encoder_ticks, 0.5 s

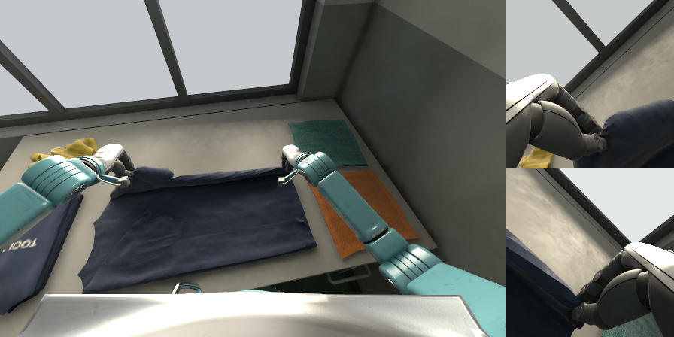R joints 24 16 -34 92 3 -55 28, 543 -119 810, 18 4 -98, 96 19 19, 1, tips 14 35 125, 21 49 125, 4 51 126. L joints 2 59 -13 125 18 -64 54, 455 361 913, 19 3 -98, -96 -19 -19, 0, tips 14 -36 125, 19 -50 125, 4 -48 125. Torso joints 338. Base. Head 0 55. Camera 130 0 1383, 57 0 -82, 0 -100 0
2324,2231,1656,3099,2082,1423,2369,1,14,35,125,21,49,125,4,51,126,2076,2716,1901,3472,2253,1324,2666,0,14,-36,125,19,-50,125,4,-48,125,338,0,0,2048,2049,2673

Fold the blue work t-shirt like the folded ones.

2259,2253,1664,3167,2033,1451,2394,0,17,56,118,20,37,120,5,44,123,1764,2732,2036,3634,2074,1355,2790,0,17,-56,118,19,-36,120,4,-43,122,337,0,0,2048,2050,2672
